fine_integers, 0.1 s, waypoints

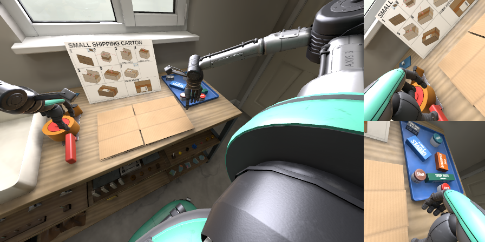R 455 -408 93, -17 14 -97, 60 -77 -22, 60, tips 15 9 124, 21 84 126, 4 85 125, -12 85 122, -27 84 110. L 590 66 130, 1 11 -99, -94 34 3, 30, tips 20 -18 125, 21 -84 125, 5 -40 64, -9 -37 59, -21 -37 55. Base. Head -39 42. Camera 125 -54 497, 47 -46 -75, -62 -78 9
45459,-40845,9316,-27823,-9596,1690,5972,1504,947,12440,2101,8385,12557,403,8454,12539,-1246,8535,12170,-2690,8445,11050,59034,6602,13041,-17541,25137,1267,2961,1954,-1758,12462,2135,-8434,12516,533,-4005,6411,-943,-3749,5858,-2119,-3746,5457,0,0,0,-6808,7387

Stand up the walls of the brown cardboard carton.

45436,-40716,9388,-27839,-9598,1708,5957,1514,931,12439,2099,8405,12557,399,8433,12536,-1250,8483,12170,-2791,8743,10968,59029,6644,13000,-17602,25159,1232,2949,1962,-1827,12468,2141,-8480,12540,536,-3921,6522,-954,-3746,5863,-2049,-3728,5466,-209,-560,25,-6809,7387
